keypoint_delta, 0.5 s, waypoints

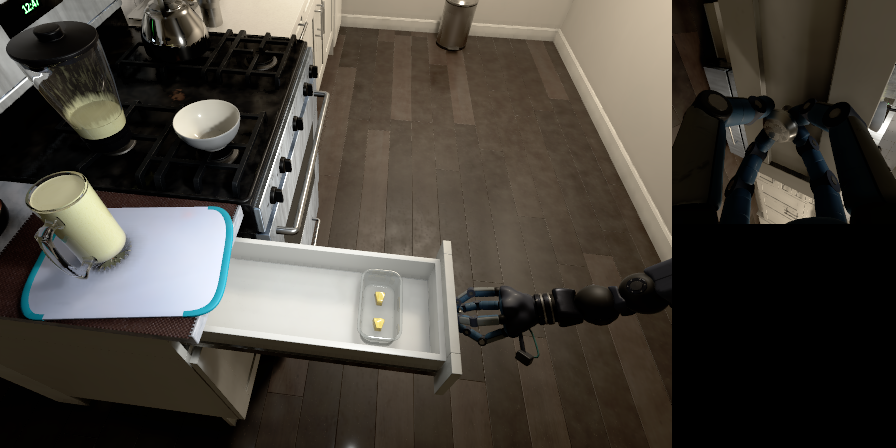R 265 736 335, -89 45 11, -22 -63 74, 19, tips 0 -23 145, 12 3 143, 2 12 144, -22 1 145. Base. Camera 774, 1 79 62, 100 -2 0

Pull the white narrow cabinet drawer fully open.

R507501499500501496498495503t500499500i501500500m500501500r499500500
